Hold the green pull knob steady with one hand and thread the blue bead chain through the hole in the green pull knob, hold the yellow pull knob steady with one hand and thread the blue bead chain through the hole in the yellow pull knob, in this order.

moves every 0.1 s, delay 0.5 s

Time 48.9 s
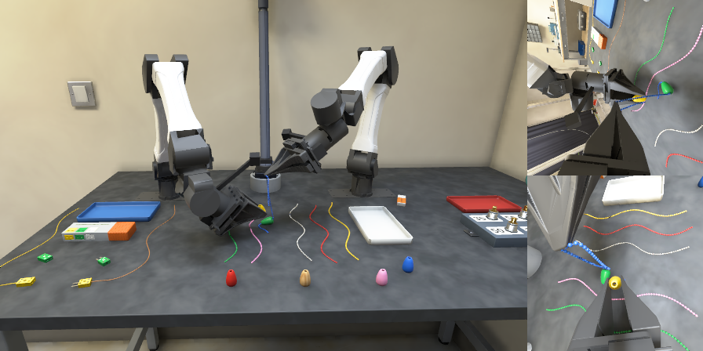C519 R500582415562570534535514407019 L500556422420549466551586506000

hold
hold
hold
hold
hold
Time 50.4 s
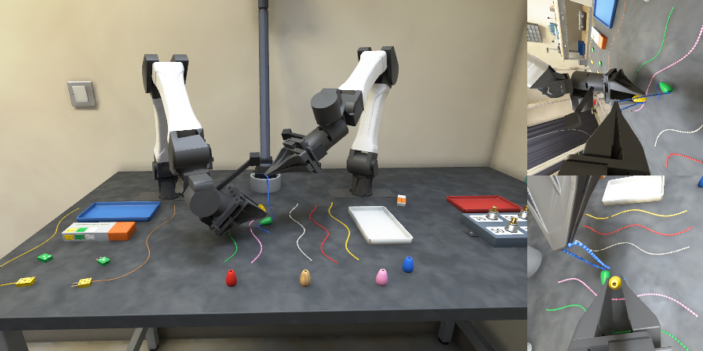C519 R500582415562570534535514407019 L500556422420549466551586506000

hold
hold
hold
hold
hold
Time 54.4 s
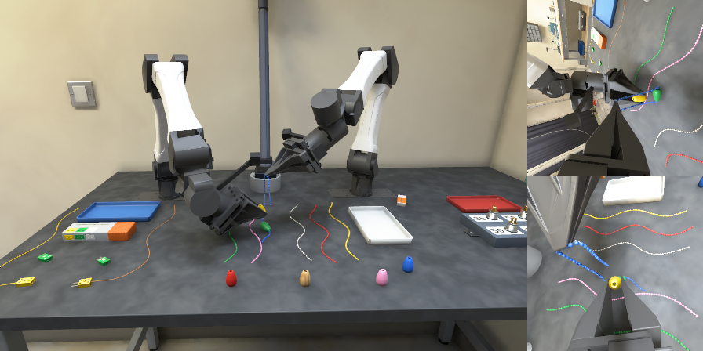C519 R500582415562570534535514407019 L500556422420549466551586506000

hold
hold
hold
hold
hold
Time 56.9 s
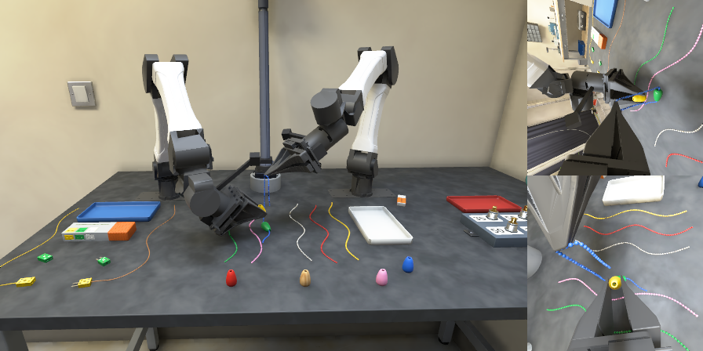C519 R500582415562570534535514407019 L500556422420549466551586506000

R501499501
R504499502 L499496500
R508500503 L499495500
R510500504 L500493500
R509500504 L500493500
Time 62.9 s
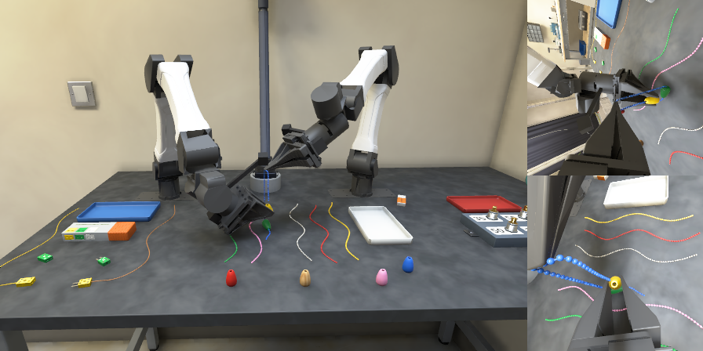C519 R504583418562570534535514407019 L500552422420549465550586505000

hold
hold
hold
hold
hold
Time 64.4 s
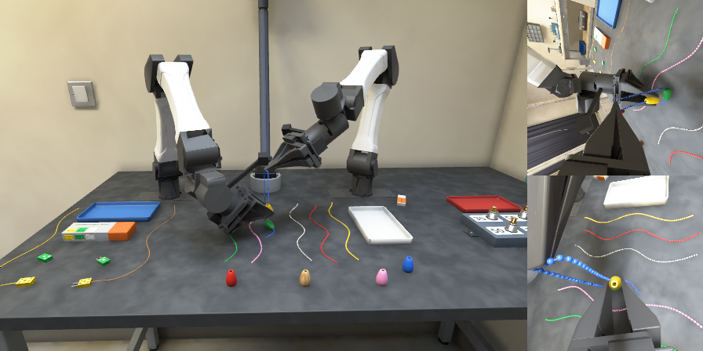C519 R504583418562570534535514407019 L500552422420549465550586505000

hold
hold
hold
hold
hold
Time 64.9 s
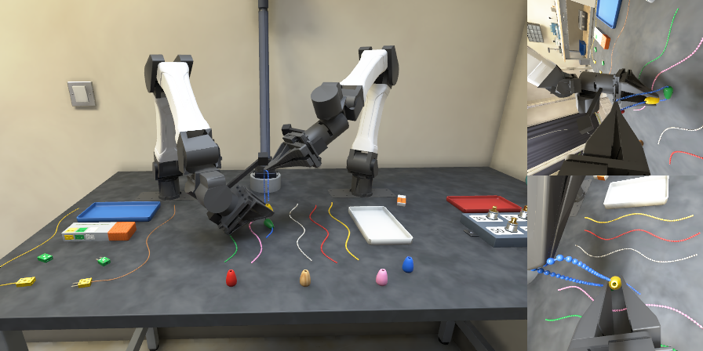C519 R504583418562570534535514407019 L500552422420549465550586505000

hold
hold
hold
hold
hold
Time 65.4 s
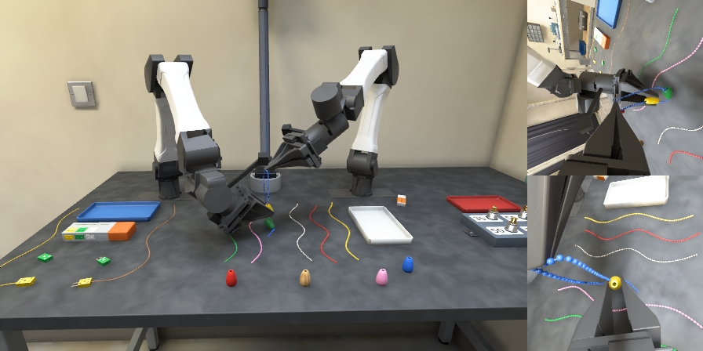C519 R504583418562570534535514407019 L500552422420549465550586505000

hold
hold
R501498501
R502498502
R502499502
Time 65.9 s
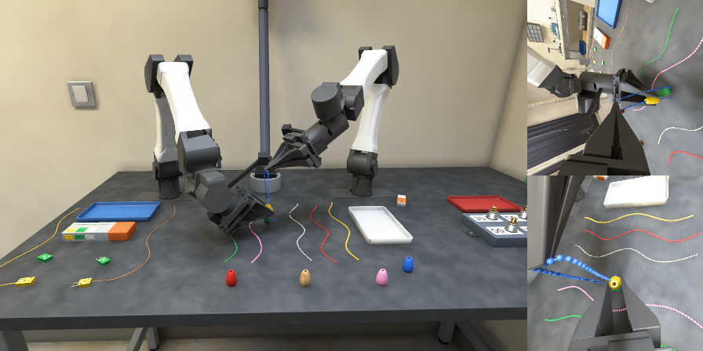C519 R504583418562570534535514407019 L500552422420549465550586505000

R502499502
R502498502
hold
R501498502
hold
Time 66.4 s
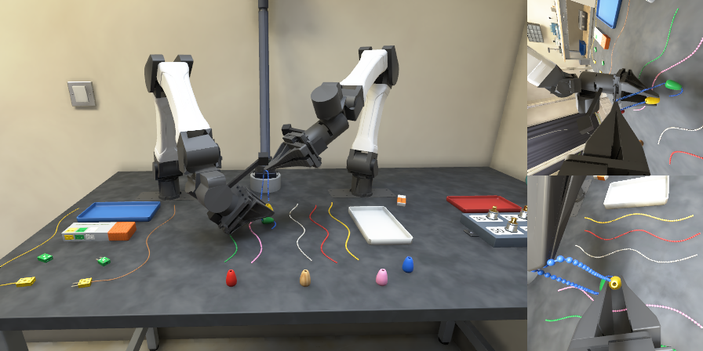C519 R505583418562570534535514407019 L500552422420549465550586505000

hold
hold
hold
hold
hold
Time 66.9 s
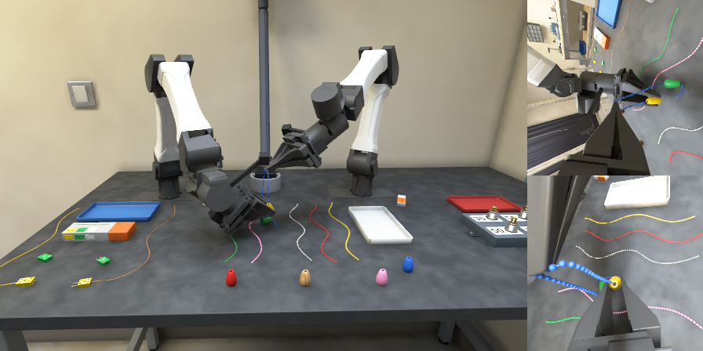C519 R505583419562570534535514407019 L500552422420549465550586505000

hold
hold
hold
hold
hold
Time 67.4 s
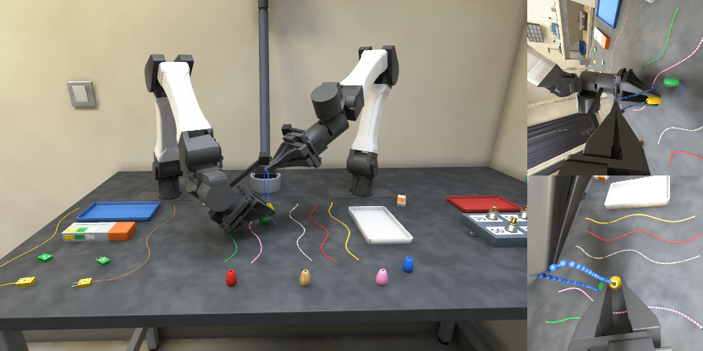C519 R505583419562570534535514407019 L500552422420549465550586505000

hold
hold
hold
hold
hold
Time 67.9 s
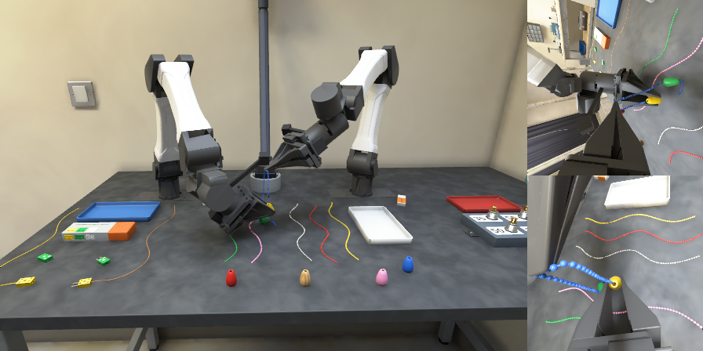C519 R505583419562570534535514407019 L500552422420549465550586505000

hold
hold
hold
hold
hold
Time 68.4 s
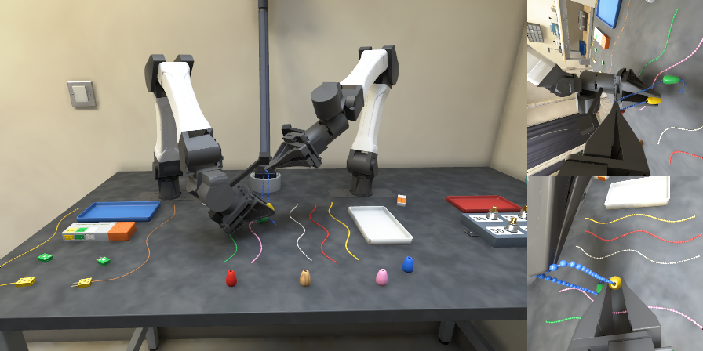C519 R505583419562570534535514407019 L500552422420549465550586505000

hold
hold
hold
hold
hold
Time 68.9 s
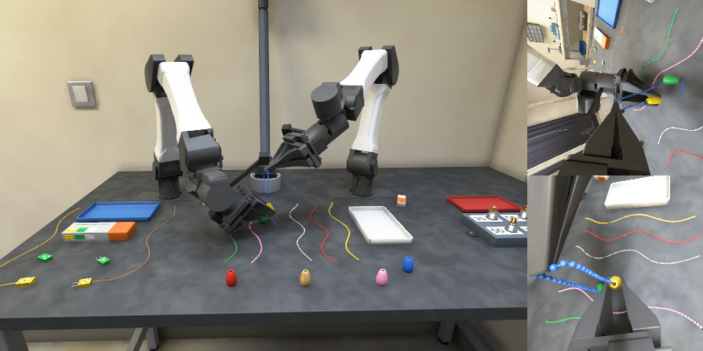C519 R505583419562570534535514407019 L500552422420549465550586505000

hold
hold
hold
L500510501
L500519501
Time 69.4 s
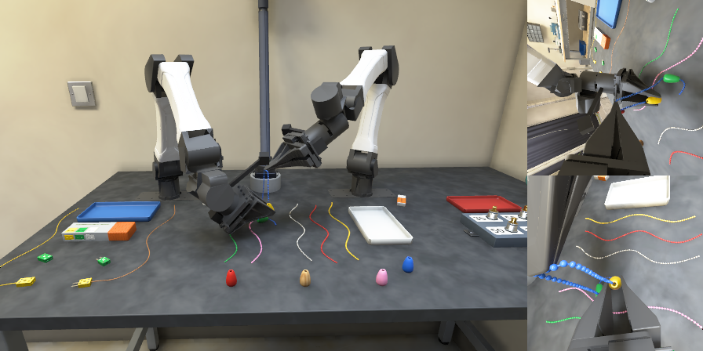C519 R505583419562570534535514407019 L500552422420549465550586505000

L500518501
L500509500
hold
hold
hold
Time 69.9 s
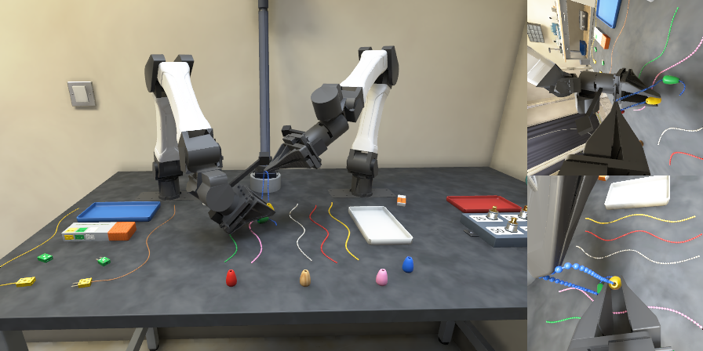C519 R505583419562570534535514407019 L500554422420548465550587505000

hold
hold
hold
hold
L500504501
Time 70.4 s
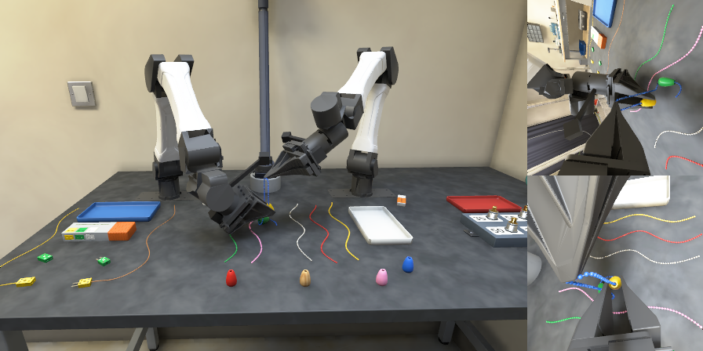C519 R505583419562570534535514407019 L500557422420548465550587505000

L500507501
L500510500
L499511500
L500512500
L500513501
L500513502
L500513500
L500513501
L500513501
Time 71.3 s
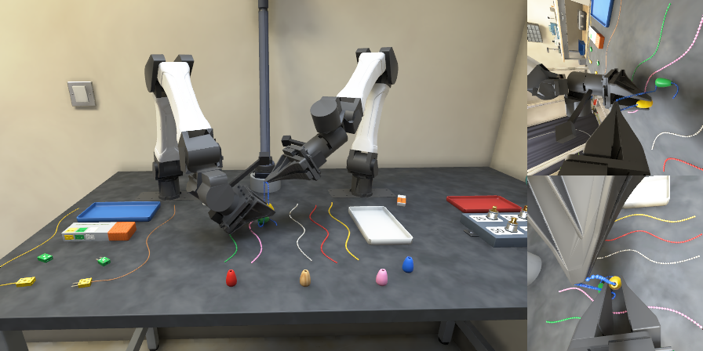C519 R505583419562570534535514407019 L500560422420549466550586505000

L500512501
L500511500
L500510500
L500509501
hold
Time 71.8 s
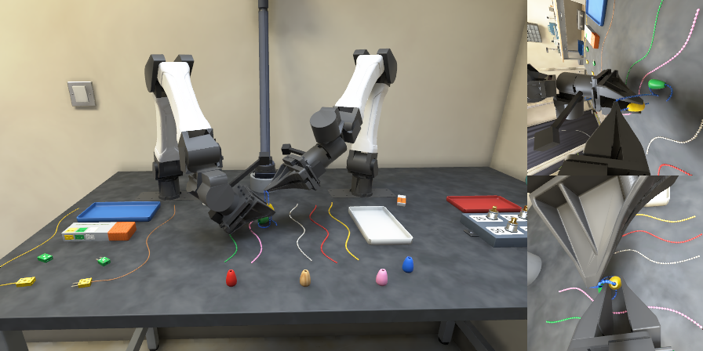C519 R505583419562570534535514407019 L500566422420548465550586505000

L500503501
hold
hold
hold
L502500502500500500516
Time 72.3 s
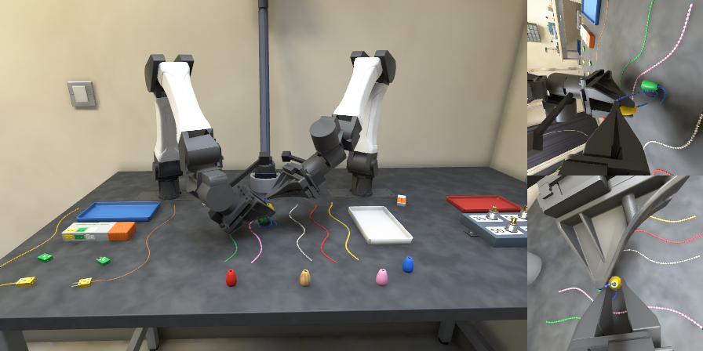C519 R505583419562570534535514407019 L500571422420549465550586505000

L505496503
L515485507
R501498500499499499500 L526474511
R501498500493494498500 L532467513
R502498499485487497500 L532469514501501499540
R502499497475480495500 L526479508500501496540
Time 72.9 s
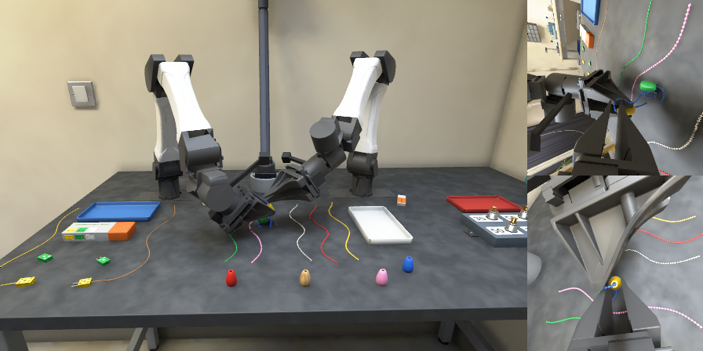C519 R505583419562570534535514407019 L500571422420548465550586505016

R502499496469474494500 L519492502499500492538
R501500497467472494500 L519500495499500486500
R501499496466471495500 L524501491498499480500
R501499496465470495500 L528499489497499476500
R502498495463468495500 L531500489497500473500
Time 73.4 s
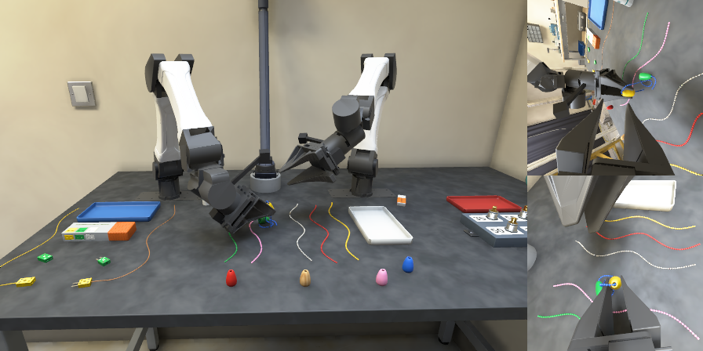C519 R505582418561573531546500411019 L513558427420549466551586505048

R502497494462468496500 L535501487497500471500
R502497494462468497500 L537501487498499470500
R502497494463468499500 L537500488498499471500
R502498496463469500500 L536500488497499472500
R501499496463469501500 L533500489497500474500
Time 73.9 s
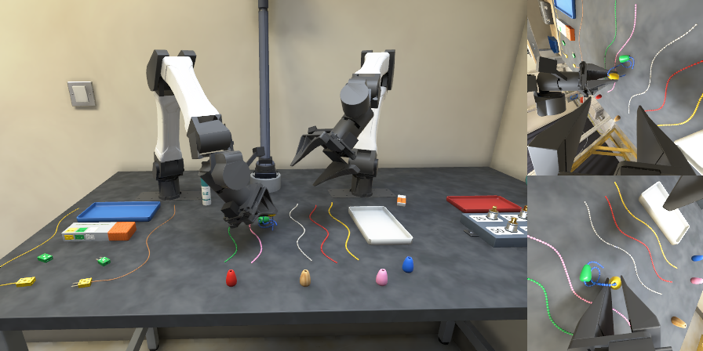C519 R506583417556581516578455456019 L524558425438570464574567503075

R501499496464470502500 L528500490498500476500
R501499495463470504500 L522499492499500481500
R502499495463471505500 L516499494499500487500
R502501493468476504500 L509499497499500493500
R502505491476482503500
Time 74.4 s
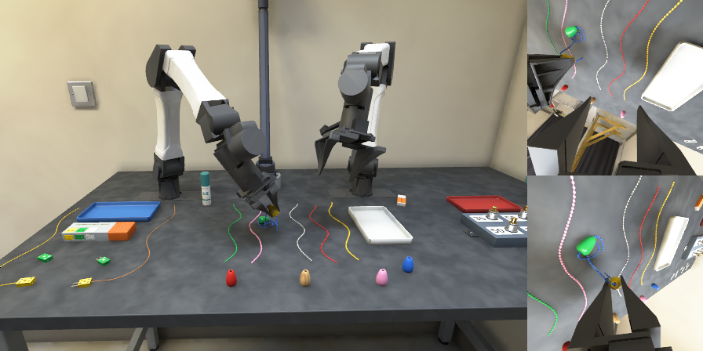C519 R507582414556583493579450534019 L542559418479589460597524502075

R503511489485489502500
R504515487492494501500
R504517488
R502515491
R500510494
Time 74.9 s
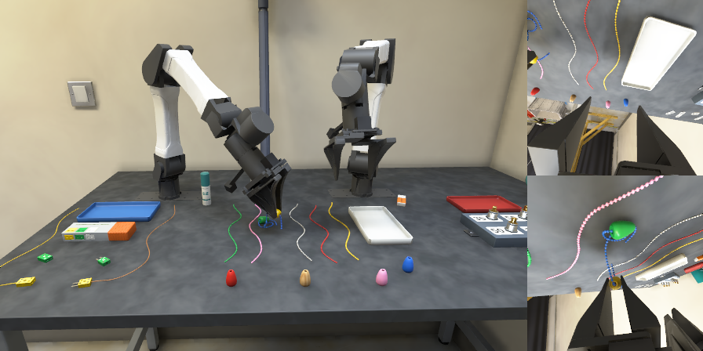C519 R507583411559576473552490585019 L550559416501591458600500502075

hold
hold
hold
hold
R501503497
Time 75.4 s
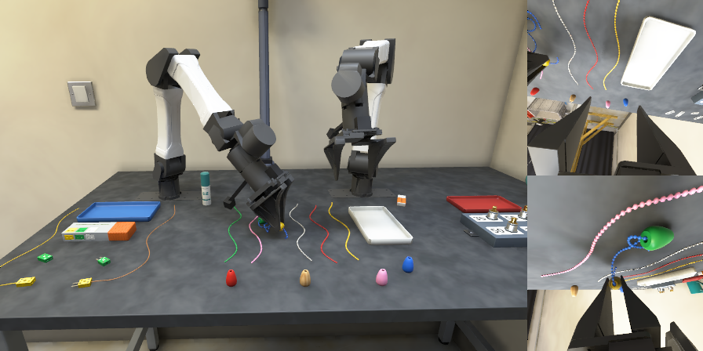C519 R509589406560574470546500589019 L550559416501591458600500502075

R502505495
R503507494
R503507494
R502506494
R501504496499500499513
R501502497
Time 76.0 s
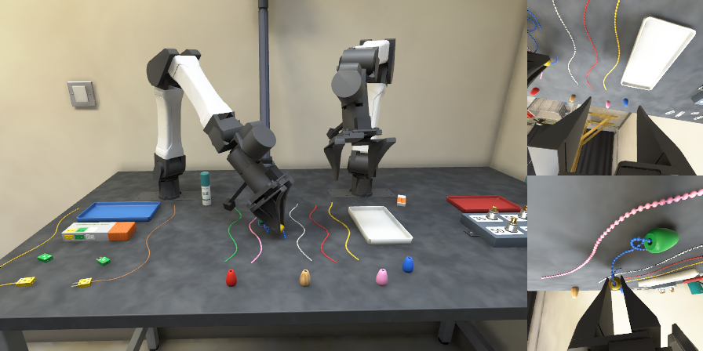C519 R509590406560574470546500589019 L550559416501591458600500502075

hold
hold
hold
hold
hold
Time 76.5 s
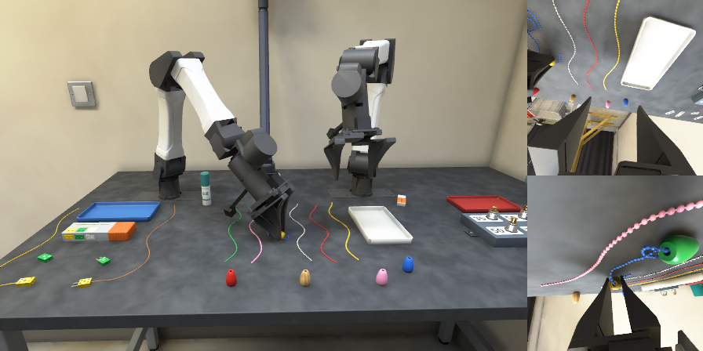C519 R509593404559574470546500589019 L550559416501591458600500502075

hold
hold
hold
R500498500
R500493500
